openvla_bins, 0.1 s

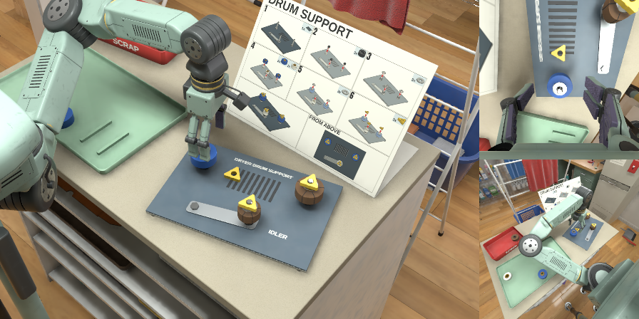R -61 -45 1241, -1 68 73, -41 66 -63, 87. Base. Camera 980, 0 -68 -73

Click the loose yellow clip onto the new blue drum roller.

139 134 129 128 128 128 185 128 128 128
